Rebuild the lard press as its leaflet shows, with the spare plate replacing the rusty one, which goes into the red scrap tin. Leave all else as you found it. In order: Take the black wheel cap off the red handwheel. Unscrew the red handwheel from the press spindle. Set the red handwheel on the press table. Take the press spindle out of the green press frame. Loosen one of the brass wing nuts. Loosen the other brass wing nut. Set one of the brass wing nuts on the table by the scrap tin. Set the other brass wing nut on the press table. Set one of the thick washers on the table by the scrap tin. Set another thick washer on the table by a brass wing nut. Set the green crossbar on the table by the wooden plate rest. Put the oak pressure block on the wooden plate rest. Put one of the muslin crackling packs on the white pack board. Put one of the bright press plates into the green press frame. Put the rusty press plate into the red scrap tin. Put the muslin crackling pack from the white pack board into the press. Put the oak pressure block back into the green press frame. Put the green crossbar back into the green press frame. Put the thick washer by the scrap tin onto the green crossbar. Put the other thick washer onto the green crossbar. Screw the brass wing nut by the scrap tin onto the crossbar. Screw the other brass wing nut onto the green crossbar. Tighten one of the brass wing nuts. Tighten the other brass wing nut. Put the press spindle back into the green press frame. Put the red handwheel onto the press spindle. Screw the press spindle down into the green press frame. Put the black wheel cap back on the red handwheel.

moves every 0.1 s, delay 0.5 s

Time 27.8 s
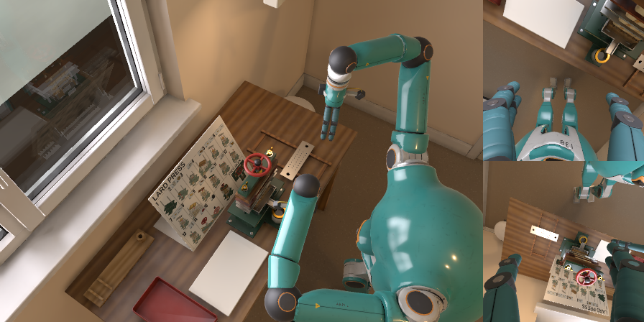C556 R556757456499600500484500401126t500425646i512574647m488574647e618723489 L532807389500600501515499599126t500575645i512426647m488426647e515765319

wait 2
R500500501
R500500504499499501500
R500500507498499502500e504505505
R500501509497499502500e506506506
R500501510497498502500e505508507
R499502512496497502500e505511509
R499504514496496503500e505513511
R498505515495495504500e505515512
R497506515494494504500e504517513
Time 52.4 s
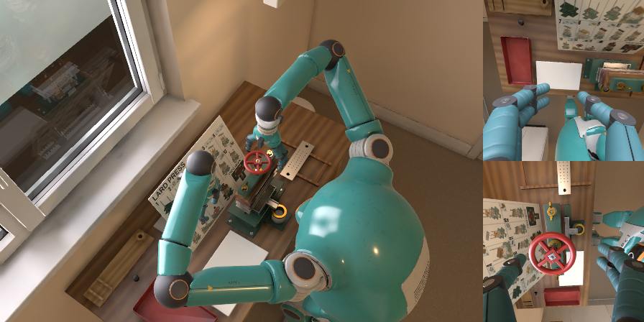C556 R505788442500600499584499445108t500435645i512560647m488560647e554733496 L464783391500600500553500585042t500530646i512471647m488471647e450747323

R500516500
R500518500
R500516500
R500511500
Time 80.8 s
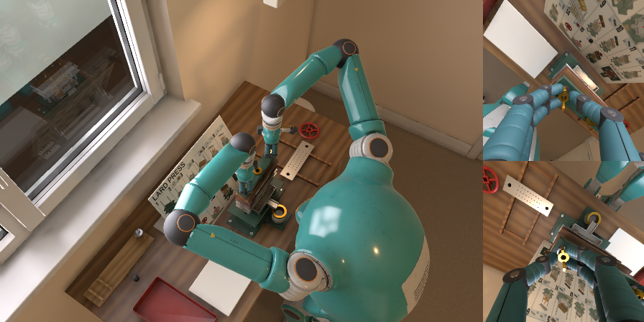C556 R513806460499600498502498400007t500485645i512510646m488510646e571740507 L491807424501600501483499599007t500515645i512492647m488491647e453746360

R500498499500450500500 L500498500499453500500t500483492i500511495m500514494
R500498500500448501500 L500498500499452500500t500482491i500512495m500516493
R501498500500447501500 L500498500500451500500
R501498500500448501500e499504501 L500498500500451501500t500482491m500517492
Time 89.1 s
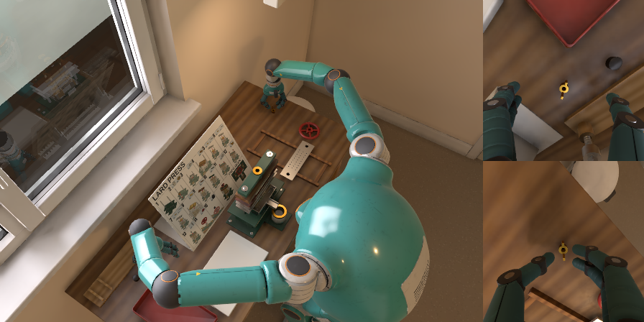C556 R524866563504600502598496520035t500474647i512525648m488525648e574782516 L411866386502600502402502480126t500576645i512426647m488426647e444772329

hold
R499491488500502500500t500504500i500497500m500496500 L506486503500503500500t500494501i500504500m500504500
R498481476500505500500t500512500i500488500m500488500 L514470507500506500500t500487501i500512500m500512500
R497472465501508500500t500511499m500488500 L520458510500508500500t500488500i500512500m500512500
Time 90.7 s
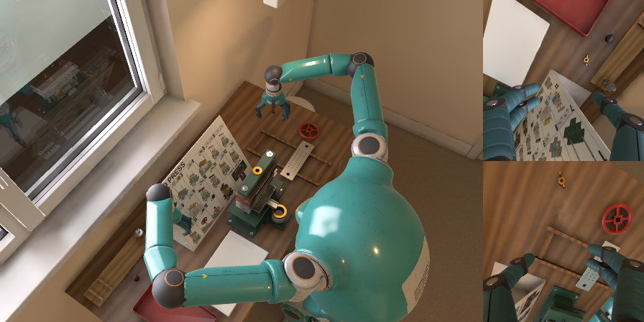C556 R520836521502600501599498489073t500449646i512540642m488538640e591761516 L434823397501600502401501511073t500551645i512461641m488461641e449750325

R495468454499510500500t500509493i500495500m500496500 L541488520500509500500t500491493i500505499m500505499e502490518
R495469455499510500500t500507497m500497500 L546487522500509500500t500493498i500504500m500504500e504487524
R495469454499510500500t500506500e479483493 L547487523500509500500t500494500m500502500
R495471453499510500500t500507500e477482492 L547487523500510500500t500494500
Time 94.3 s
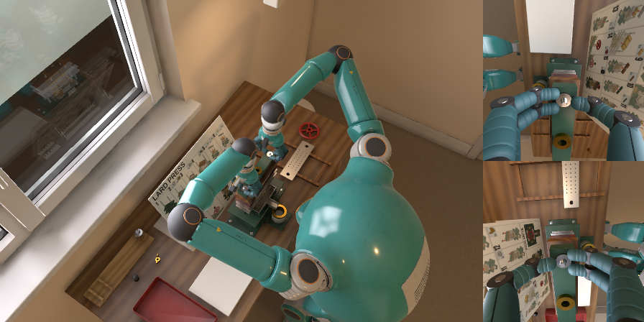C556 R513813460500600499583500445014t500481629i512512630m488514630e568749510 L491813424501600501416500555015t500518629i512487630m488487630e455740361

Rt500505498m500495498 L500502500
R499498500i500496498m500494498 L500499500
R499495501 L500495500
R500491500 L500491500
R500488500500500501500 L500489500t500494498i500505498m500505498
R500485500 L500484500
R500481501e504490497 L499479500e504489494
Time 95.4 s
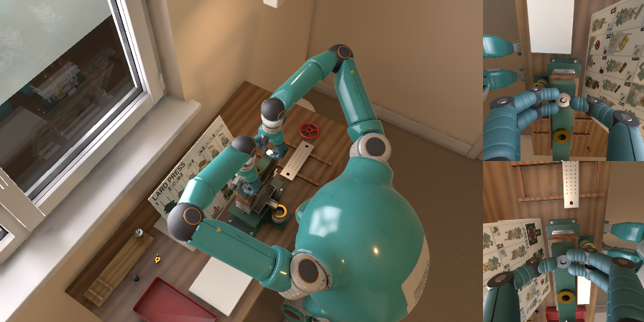C556 R513809460499600499583500445013t500483629i512512630m488514631e569748510 L491810424501600500416501555013t500517629i512486631m488486631e456738360

R509525539 L466526475e487516469
R510530542 L465533474
R510533542 L467538475
R510533541 L468539476
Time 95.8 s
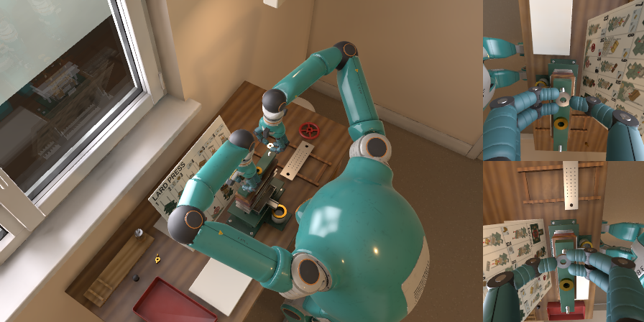C556 R514801463499600499583500445013t500483629i512512630m488514631e575745510 L488801422501600501416500555013t500516629i512486631m488486631e456735353

R510535541 L468540476
R510535541 L468540475
R510534541 L468540476
R510534542 L468540476e498516481
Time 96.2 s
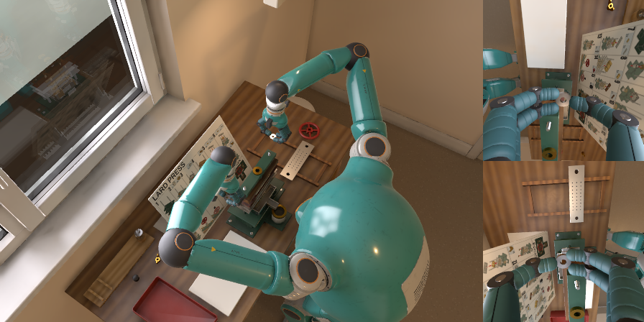C556 R518812481499600498583500445013t500483629i512512630m488514631e587752513 L473813411501600501416501555013t500516629i512486631m488486631e450744339

R510535542e508508501 L468540476
R510535542501500500500 L468540476
R510534541 L468539476
R510535540 L469541476499500501500
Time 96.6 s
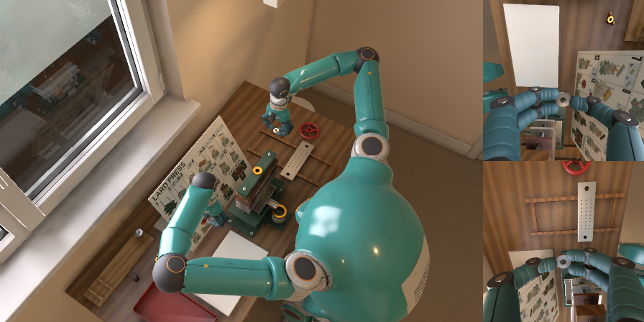C556 R522827499499600499583500445013t500483629i512512630m488514631e595758515 L460830400501600501416501555013t500516629i512486631m488486631e447753328

R510534541 L470542477
R510535541 L474543480
R509538538 L483540487
R507539533 L491533493
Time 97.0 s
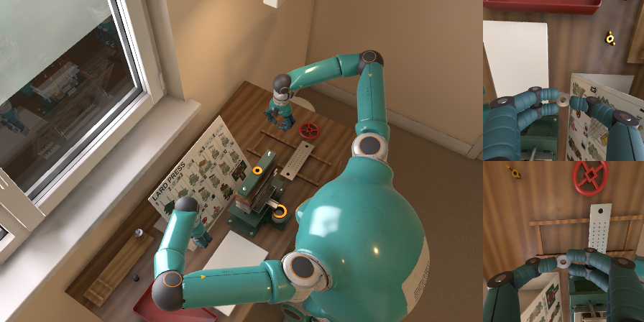C556 R526842517500600499583500445013t500483629i512512630m488514631e597762515 L446848390501600501416501555013t500516629i512486631m488486631e447760321

R505537522e487515502 L497519498
R503531511
R500517503
hold
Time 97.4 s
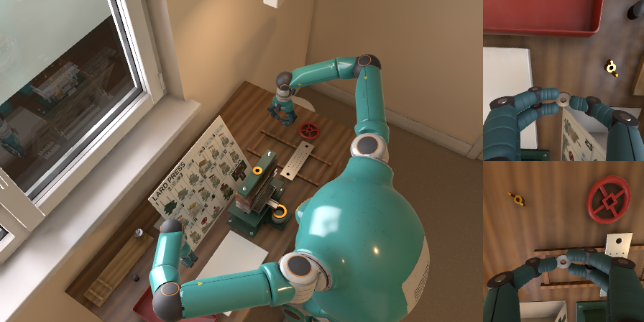C556 R531857535500600499583500445013t500483629i512512630m488514631e595768517 L434866380501600500416501555013t500516629i512486631m488486631e446769320

R500500500t500506497m500493496
hold
R500501500 L500501500
R500507500499500500500 L499507500
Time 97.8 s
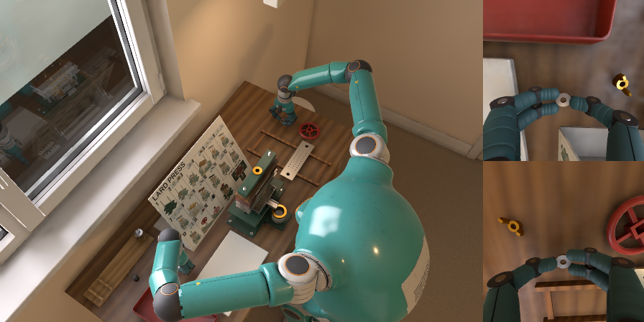C556 R533871543500600500584500445013t500483629i512512630m488514631e591774517 L433873379500600500416500555013t500516629i512486631m488486631e446772320

R501514500498500500500 L499514500501501501500
R501515500 L500515500
R500512500499500501500t500504498i500497499m500495497 L501512500t500496498i500504498m500504498
R500506500t500501499i500499499m500498499 L500506500t500499499i500501499m500501499
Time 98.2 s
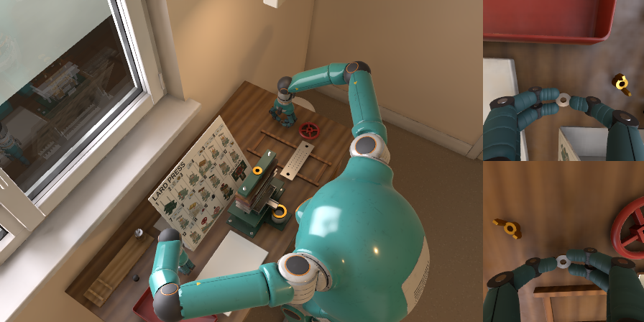C556 R533872543499600500584501445013t500483629i512512630m488514631e590774517 L432873379500600500416500555013t500516629i512486631m488486631e446772320

Rt500499500i500501500m500501500 Lt500501500i500499500m500499500
Rt500498500i500502500m500502500 L500502500t500502500i500498500m500498500
R500498501t500496500i500504500m500504500 L500499500t500504501i500496501m500496501
R500487501t500495501i500505501m500505501 L500489500t500505500i500495501m500495501e501491497
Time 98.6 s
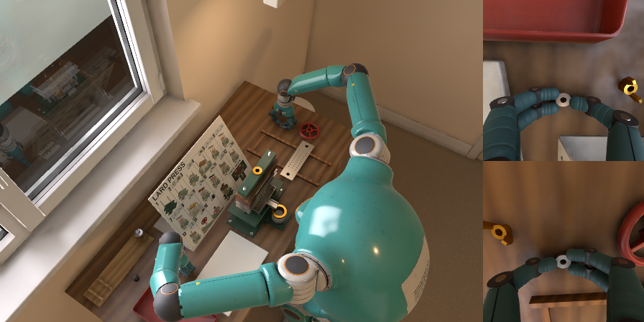C556 R533878543499600498584500445013t500483629i512512630m488514631e589778517 L432878379499600501417499555013t500516629i512486631m488486631e445775321

R500476500i500507501m500505501 L500477500i500495501m500495501e502484494
R500471500t500499500m500503500 L500472500t500501500i500497500
R501474500t500501500 L501475499m500498500
R500483500i500501500 L500484500
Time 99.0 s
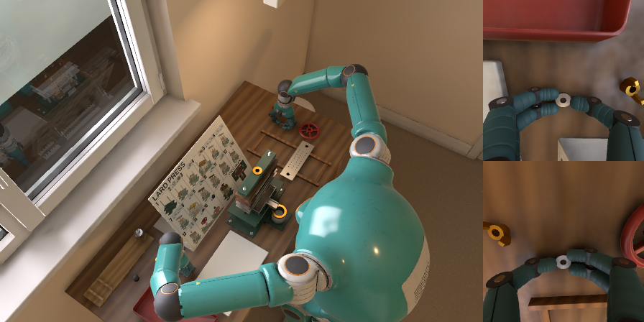C556 R533878543499600498584500445016t500481629i512513630m488515630e589778517 L432878379499600501417499555017t500518629i512485630m488485630e445775321

hold
hold
hold
Li500499500
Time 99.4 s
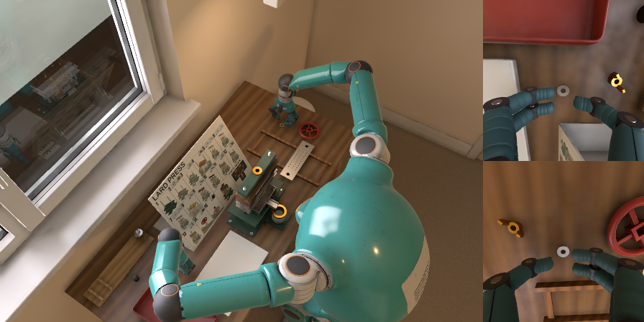C556 R533867543498600498584500445024t500478629i512520631m488520631e593772517 L432868379499600501417499555024t500522629i512481631m488480631e446769319

Lt500506507i500493506m500494506
R500500500 Lt500522516i500477515m500477515
Lt500537517i500459516m500459516
Lt500541509i500455508m500455508
Lt500531501i500469501m500469501
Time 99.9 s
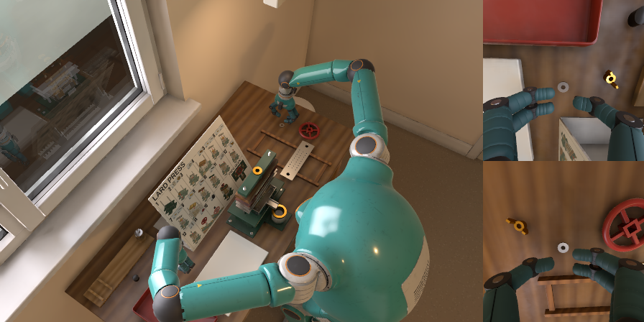C556 R533866543499600498584500445024t500479629i512520631m488520631e593772517 L432867379499600501417499555024t500521629i512480631m488480631e446768318

Lt500519497i500485498m500484498
Li500495499
hold
Lt500501500
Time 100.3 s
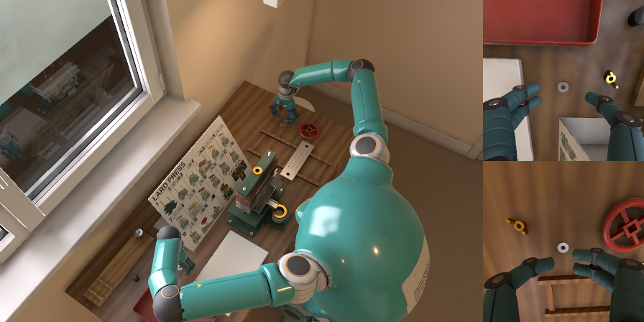C556 R533866543499600498584500445024t500479629i512520631m488520631e593772517 L432867379499600501417499555098t500556648i512441648m488442648e446768318

hold
Rt500494507i500506506m500506506
Rt500478516i500523515m500523515
Rt500463517i500542516m500542516
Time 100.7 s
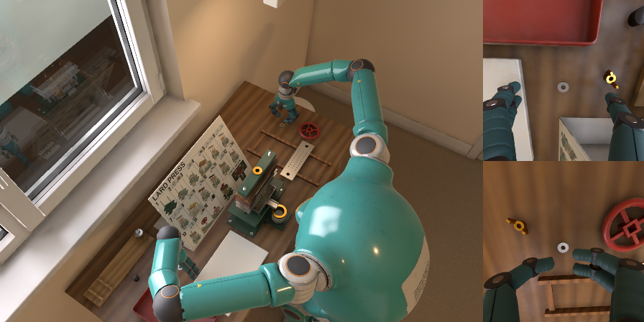C556 R533866543499600498584500445024t500479629i512520631m488520631e593772517 L432867379499600501417499555126t500575645i512427647m488426646e446768318

Rt500458510i500545509m500545509
Rt500471502i500531501m500531501
Rt500481497i500515498m500515498
hold
hold
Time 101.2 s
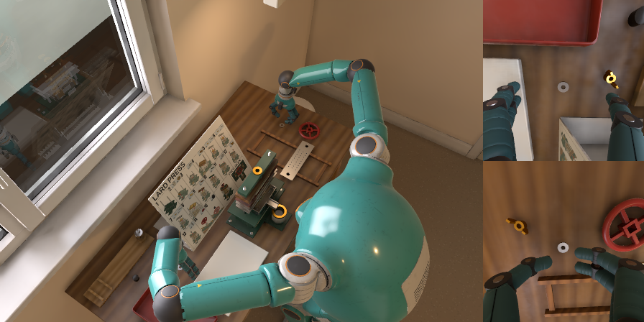C556 R533866543499600498584500445051t500465641i512534642m488534642e593772517 L432867379499600501417499555126t500575645i512426646m488426646e446768318

R497488492t500504500i500496500m500496500 L506484502t500496500i500505500m500505500
R494476482t500513500i500488500m500488500 L512466505499499500500t500488500i500512500m500512500
R492467472i500488500m500488500 L518454507t500488500i500512500m500512500
R490465464500500499500t500510499i500489499m500489499 L522452507498499500500t500490500i500511500m500511500e505476496
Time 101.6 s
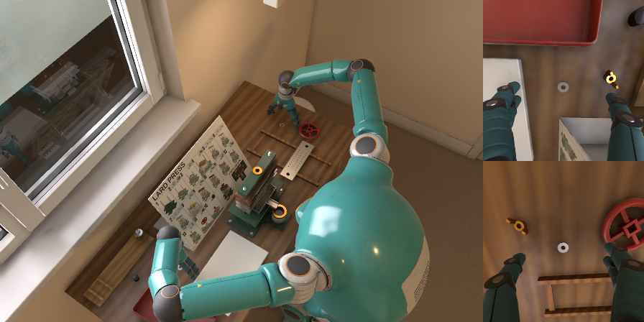C556 R533866543499600498584500445126t500427646i512573647m488573647e593772517 L432867379499600501417499555126t500575646i512426646m488426646e446768318

R488463461t500507500i500489500m500489500e502489498 L523450509t500493500i500511500m500511500e506475499
R488463461t500505500i500489500m500489500e502486497 L523451510498500501500t500495500i500511500m500512500
R489464459500500500500t500505500i500488500m500488500 L525451508t500495500i500511500m500511500
R487462460t500506500i500489500m500488500 L524448509499499500500t500494500i500511500m500511500
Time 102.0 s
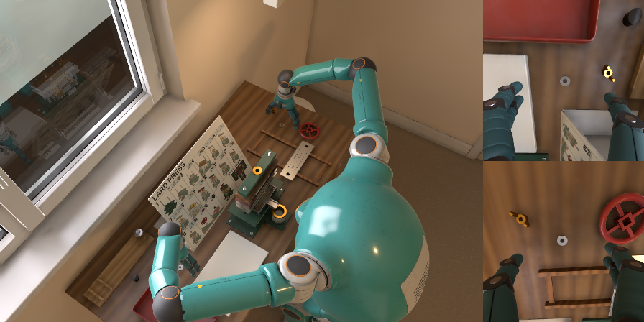C556 R531859538498600498584500445113t500434646i512565647m488565647e596767516 L436857381499600500416499555115t500567646i512435647m488434647e448763316

R489466460t500508500i500488500m500488500 L524452508498499499500t500492500i500505500m500505500
R487463460500500499500t500509500i500488500m500488500 L524449510t500491500i500505500m500505500
R488463460t500509500i500490500m500495500 L525449509498500500500t500491499i500504500m500504500
R488464459t500509500i500495500m500495500 L524451509498499500500t500499500i500501500m500501500
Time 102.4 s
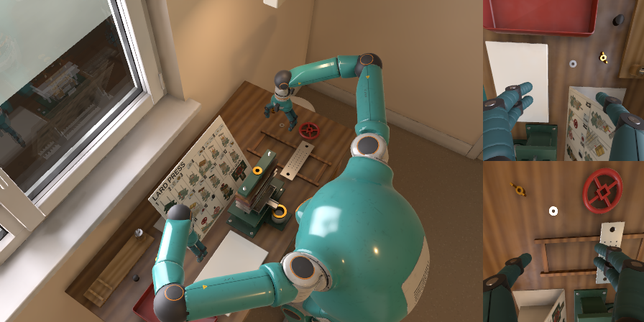C556 R526842521499600498583500445091t500443646i512551647m488551647e597760515 L446835385497600498416499554093t500558646i512448647m488448647e451752316

R488464459t500509500i500497500m500496500e480485496 L520458508499499500500t500499500i500504500m500504500
R488465460t500510500 L515469506i500501500m500502500e506486508
R487465459t500502499i500496499m500497499 L508482503499500500500t500496500
R486465458500500500500t500502500i500499500m500499500 Lt500496500
